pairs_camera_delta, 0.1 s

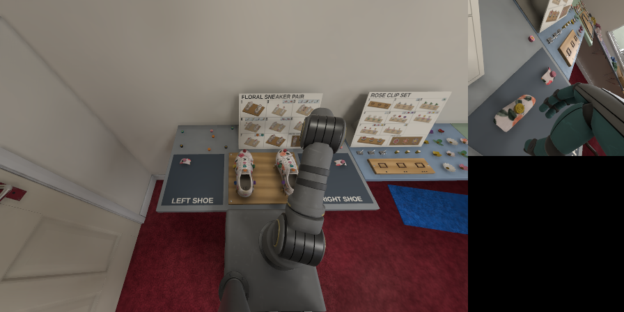R 418 -3 799, -12 69 71, 99 15 2, 42, tips 12 12 104, 20 66 105, 6 67 105. Base. Head 0 56. Camera 1536, 0 -56 -83

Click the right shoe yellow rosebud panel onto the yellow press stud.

position x=+11 y=-8 z=+22 rotation rx=-0.8 ry=+7.7 rz=-7.0 grip=+1 thumb thumb_x=+0 thumb_y=+0 thumb_z=+0
